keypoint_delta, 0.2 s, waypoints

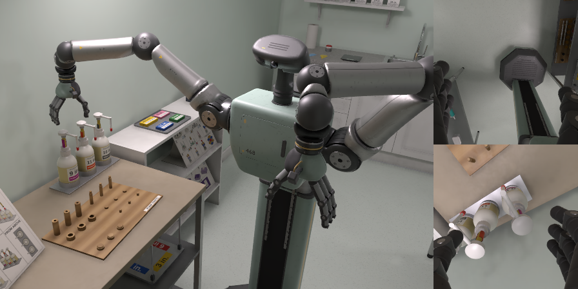R -558 615 1455, -2 100 -2, -77 -3 -64, 105, tips 0 -63 146, 23 60 147, 0 60 147, -23 60 147. L 217 520 758, 0 100 0, -83 0 56, 126, tips 0 76 145, 23 -74 147, 0 -74 147, -23 -74 147. Base. Camera 940, 2 44 90, 100 -5 0

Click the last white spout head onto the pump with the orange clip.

R470522503486500490511498508t500506500i500489500m500489500r500490500 L501500500499500500499500500 B500500500
